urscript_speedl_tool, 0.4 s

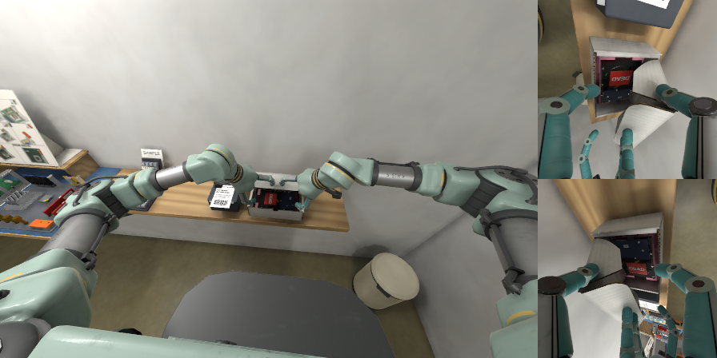R 97 489 418, -32 83 46, -75 8 -66, 89, tips 0 -53 146, 45 26 147, -45 26 147. L -39 491 433, 39 83 39, -57 -12 82, 89, tips 0 53 146, 45 -26 147, -46 -26 146. Base. Head 6 46. Camera 644, 0 72 69, 100 0 0

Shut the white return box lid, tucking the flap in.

speedl(in_tool([-0.004, 0.008, -0.007, -0.20, -0.08, 0.43]), a=5) # right
rq_move(100) # right
set_thumb([0.000, 0.000, 0.000]) # right
set_index([0.000, 0.000, 0.000]) # right
set_middle([0.000, 0.000, -0.003]) # right
speedl(in_tool([0.016, -0.014, 0.013, -0.17, 0.08, 0.02]), a=5) # left
rq_move(98) # left
set_thumb([0.000, -0.003, 0.001]) # left
set_index([0.000, 0.000, 0.000]) # left
set_middle([0.000, 0.000, 0.000]) # left
set_base([0.000, 0.000, 0.000])
set_head([0.00, 0.00])
